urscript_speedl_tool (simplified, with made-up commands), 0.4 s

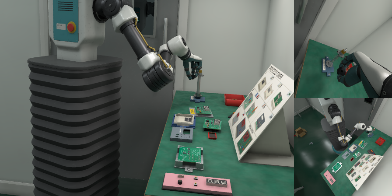R 242 316 1733, 22 96 16, 61 -26 75, 23, tips 15 26 124, 24 63 125, 6 64 125, -10 41 56, -22 41 51. Base. Camera 464, 1 25 97, 100 -4 0

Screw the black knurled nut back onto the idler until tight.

speedl(in_tool([0.011, 0.158, -0.092, 0.39, 0.11, 0.01]), a=5)
rq_move(235)
set_thumb([0.000, 0.000, 0.000])
set_index([0.000, 0.000, 0.000])
set_middle([0.000, 0.000, 0.000])
set_ring([0.001, 0.004, -0.002])
set_little([-0.002, 0.004, -0.001])
set_base([0.000, 0.000, 0.000])
